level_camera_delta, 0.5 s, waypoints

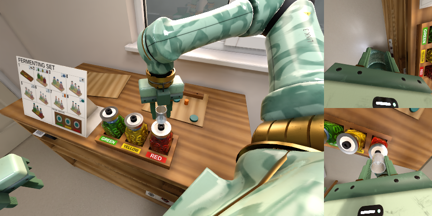R -3 301 273, 0 100 -1, 98 0 18, 35. L -321 350 70, -12 98 12, 71 0 71, 40. Base. Head -40 45. Camera 519, 0 71 71, 100 0 0

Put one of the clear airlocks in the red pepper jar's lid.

R499513499500500500494 L500500500 B500500500
